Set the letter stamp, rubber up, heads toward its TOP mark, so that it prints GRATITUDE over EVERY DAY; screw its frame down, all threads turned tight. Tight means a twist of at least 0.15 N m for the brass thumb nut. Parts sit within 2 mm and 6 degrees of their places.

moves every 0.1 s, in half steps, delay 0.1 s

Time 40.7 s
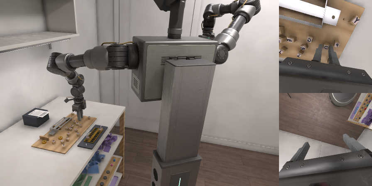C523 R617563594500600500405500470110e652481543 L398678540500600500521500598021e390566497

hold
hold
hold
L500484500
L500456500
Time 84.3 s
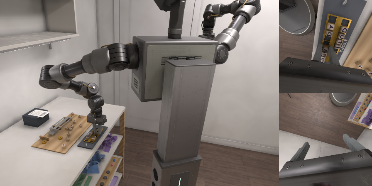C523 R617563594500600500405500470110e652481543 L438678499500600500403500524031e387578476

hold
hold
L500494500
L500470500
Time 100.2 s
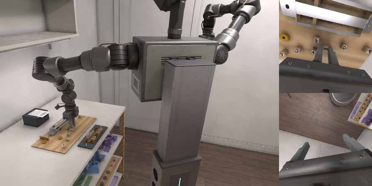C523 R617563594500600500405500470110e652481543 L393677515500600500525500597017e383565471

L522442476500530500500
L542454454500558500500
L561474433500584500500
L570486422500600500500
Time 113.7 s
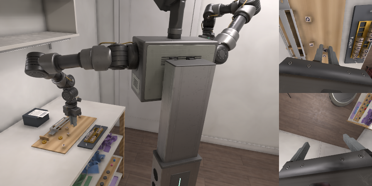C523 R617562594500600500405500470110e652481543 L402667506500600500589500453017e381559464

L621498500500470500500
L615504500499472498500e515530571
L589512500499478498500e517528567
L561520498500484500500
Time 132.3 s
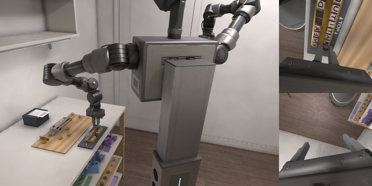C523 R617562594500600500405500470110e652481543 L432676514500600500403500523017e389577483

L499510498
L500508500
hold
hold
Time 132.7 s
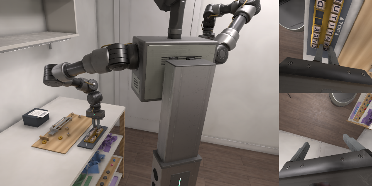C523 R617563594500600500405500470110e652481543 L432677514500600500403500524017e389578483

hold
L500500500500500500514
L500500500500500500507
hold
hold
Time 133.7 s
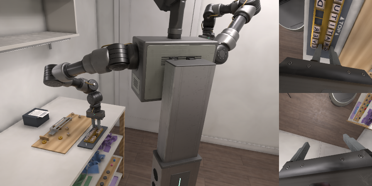C523 R617563594500600500405500470110e652481543 L432677514500600500403500524024e389577483

L471446522500506500500e486456502
L442462543500512500500
L413480568500518500500
L395490583499522498500
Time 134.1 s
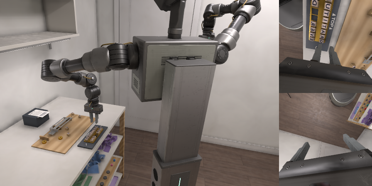C523 R617563594500600500405500470110e652481543 L425667520500600500404500529024e386569483

L383496591500524500500
L384500593500526500500
L386500591501526502500
L389500591501526502500e523492567
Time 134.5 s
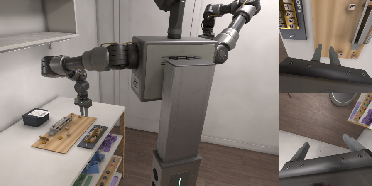C523 R617562594500600500405500470110e653481543 L403667538501600500410501545024e388567489

L393504588501524502500e533496582
L403512580501520502500
L428522558501514502500
L459528532500510503500
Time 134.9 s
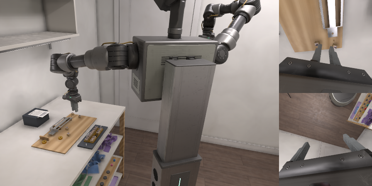C523 R617563594500600500405500470110e653481543 L382668554501600500418501558024e395568505

L483522511
hold
hold
hold
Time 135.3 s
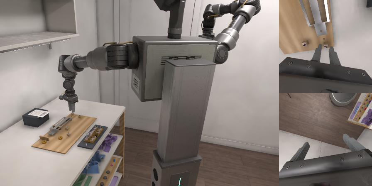C523 R617563594500600500405500470110e652481543 L379671557500600500420500560024e398570509

hold
L500516500
L499530498
L499532498
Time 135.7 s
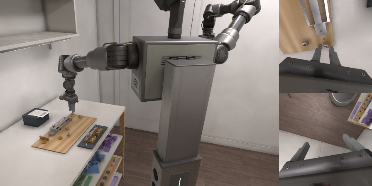C523 R617563594500600500405500470110e652481543 L379673557500600500420500560024e400572510

L499522498
L500512500
L502506499500500500489
L500502500
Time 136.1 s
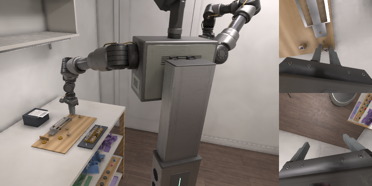C523 R617563594500600500405500470110e652481543 L379677557500600500420500560024e401574511

hold
hold
L500496500
L500472500
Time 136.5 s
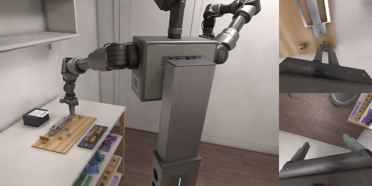C523 R617563594500600500405500470110e652481543 L379677557500600500420500560017e402574511

L503446495
L522440476500496500500
L547454450500490500500
L570472422500486500500e445474407
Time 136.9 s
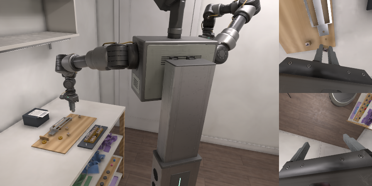C523 R617563594500600500405500470110e652481543 L383668553499600500418499558017e393567501

L587484405500482497500
L597494395500480497500
L600498395500480497500
L601502393499480498500
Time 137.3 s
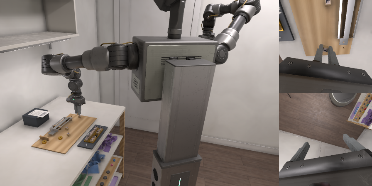C523 R617562594500600500405500470110e652481543 L401665533499600501412499547017e385565483

L601502393499478498500e489504447
L600502395499478498500e494506458
L600502392499478498500e497512466
L595504396499482498500e502522475
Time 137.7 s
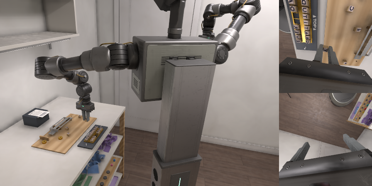C523 R617563594500600500405500470110e652481543 L420665512499600501406499533017e383567473

L592508401499484498500e504526486
L573514422499486498500
L553522445499490498500
L528522471
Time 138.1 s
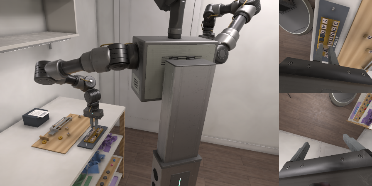C523 R617562594500600500405500470110e652481543 L435668496500600500403499524017e385572472

L511518488
L500512500
L498510501
hold
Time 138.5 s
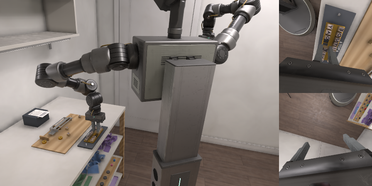C523 R617563594500600500405500470110e652481543 L436671495500600500403500524017e385574471

hold
hold
L500508500
L500516500
L500520500
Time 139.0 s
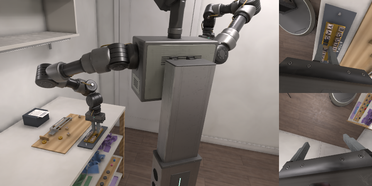C523 R617563594500600500405500470110e652481543 L437672495500600500403500524017e386575471

L500518500
L500516500
L500514500
L500510500
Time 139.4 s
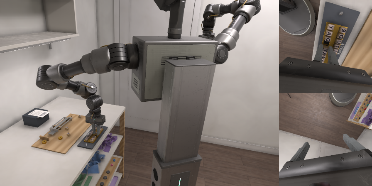C523 R617563594500600500405500470110e652481543 L437676495500600500403500524017e386577471

L500506500
hold
hold
hold
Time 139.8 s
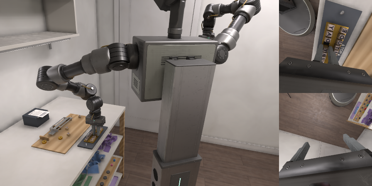C523 R617563594500600500405500470110e652481543 L437677495500600500403500524017e387578471

L500500500500500500514
L500500500500500500507
hold
hold
L500484500
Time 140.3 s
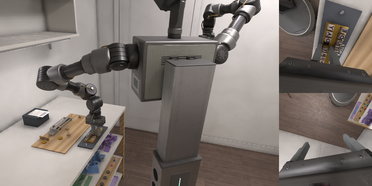C523 R617563594500600500405500470110e652481543 L437677495500600500403500524024e387578471

L502458499
L481444506
L448456515497500500500
L411474528496500501540
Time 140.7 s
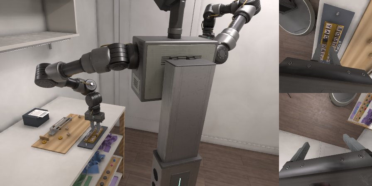C523 R617563594500600500405500470110e652481543 L432668496500600500403500524024e384571469

L382488537496500501540
L367494541498498501540
L359498544498498501534e491466477
L362498544e495474497
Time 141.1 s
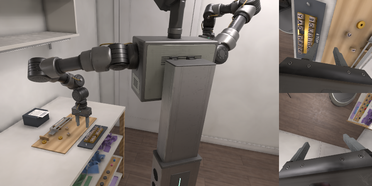C523 R617562594500600500405500470110e653481543 L407667504499600497403500523064e382563462

L362500544
L367502541
L373506539498498501500
L395512534
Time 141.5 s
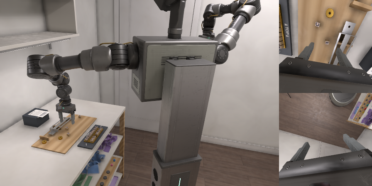C523 R617563594500600500405500470110e653481543 L380667512500600497403500522072e381562466

L430522523
L464522510
L487512503
L498502501500500503500
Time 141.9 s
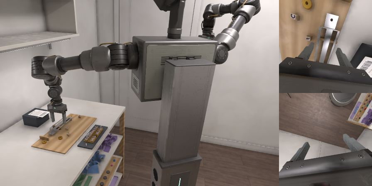C523 R617563594500600500405500470110e652481543 L370671515500600496402500522072e382564471

hold
hold
L503510500
L503520500498498501500
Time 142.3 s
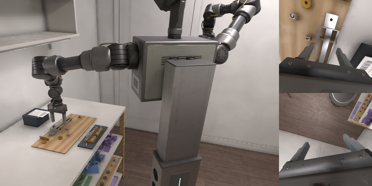C523 R617563594500600500405500470110e652481543 L371671516499600496402499522072e383565471

L503522500
L502518499
hold
L500504500500500500481
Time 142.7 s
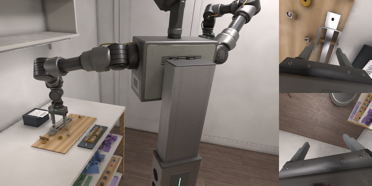C523 R617563594500600500405500470110e652481543 L371675515498600495402499521072e383567473

hold
hold
hold
L500496500
L500474500
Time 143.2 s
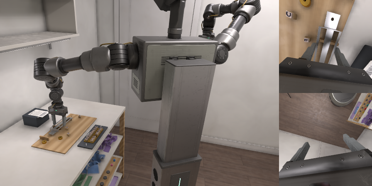C523 R617563594500600500405500470110e652481543 L371675516498600495402499521062e383567473

L504450499
L529444488
L557456475500502500500
L590474463502502499500e492478457
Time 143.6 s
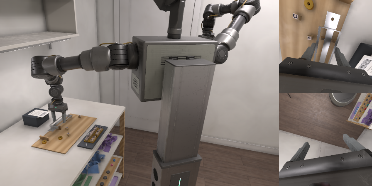C523 R617563594500600500405500470110e652481543 L374667514498600495402499521061e382562467

L612486455503502497500e495484460
L625496452505502496500
L626498451505502496500
L626500451505500496500
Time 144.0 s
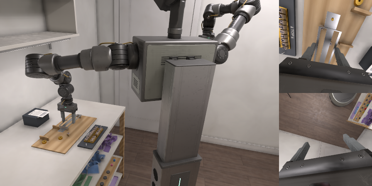C523 R617563594500600500405500470110e652481543 L396664505498600498403499523061e381560459

L626500451505500496500
L622502452
L614506456
L587516466499502498500
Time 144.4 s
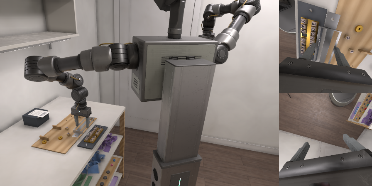C523 R617562594500600500405500470110e652481543 L421664496500600501403500523061e382565461

L560524478
L531526487
L512524495
L502518499e501504504
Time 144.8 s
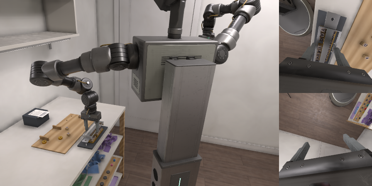C523 R617563594500600500405500470110e652481543 L432669492500600500403500523061e384571464

L500512500
L500506500
hold
hold
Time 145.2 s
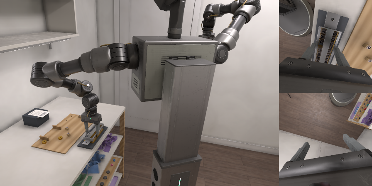C523 R617563594500600500405500470110e653481543 L432672492500600500403500523061e384571465

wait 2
L498498501
L498500501
L498504501
L500508500
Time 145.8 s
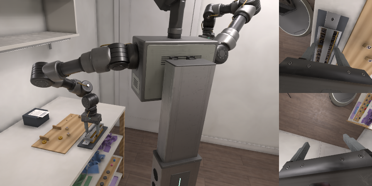C523 R617563594500600500405500470110e653481543 L431672492500600500403500523061e384571465

L500510500
L500512500
L500512500
L500510500
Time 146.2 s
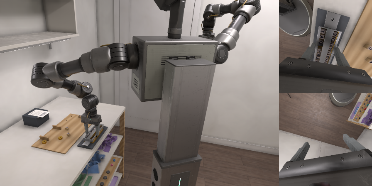C523 R617563594500600500405500470110e653481543 L431674492500600500403500523061e384573465

L500506500
hold
hold
L500484500
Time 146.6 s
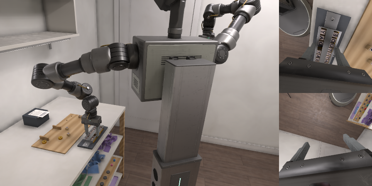C523 R617563594500600500405500470110e653481543 L431675492500600500403500523061e384573465

L500470500
L500474500
L502488499
hold
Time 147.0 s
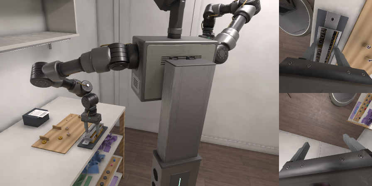C523 R617563594500600500405500470110e653481543 L431671492500600500403500523061e384571465

hold
hold
L500500500
L500502500
L500504500
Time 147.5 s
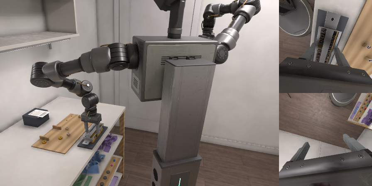C523 R617563594500600500405500470110e653481543 L431671492500600500403500523061e384571465

L500508500
L500510500
L500512500
L500510500
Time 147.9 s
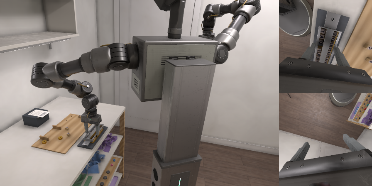C523 R617563594500600500405500470110e653481543 L431673492500600500403500523061e384572465

L500510500
L500508500
hold
L500502500
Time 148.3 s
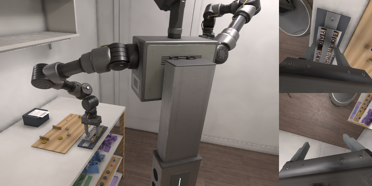C523 R617563594500600500405500470110e653481543 L431675492500600500403500523061e384573465

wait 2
L500484500
L500470500
L500472500
L500488500501500502500
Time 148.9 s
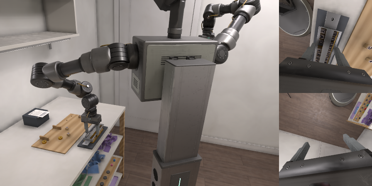C523 R617563594500600500405500470110e653481543 L431671492500600500403500523061e384571464

L502498499
hold
hold
hold
L500500500
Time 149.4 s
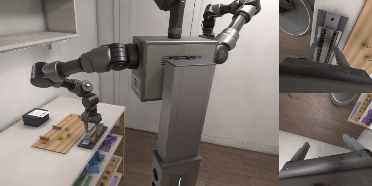C523 R617563594500600500405500470110e653481543 L431671492500600500403500523061e384571465

L500504500
L500506500
L500508500
L500510500
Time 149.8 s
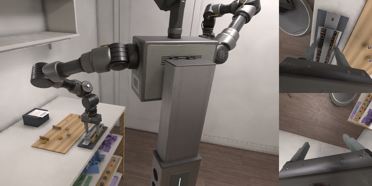C523 R617563594500600500405500470110e653481543 L431672492500600500403500523061e384572465

L500512500
L501510502
L502510499
L502508499
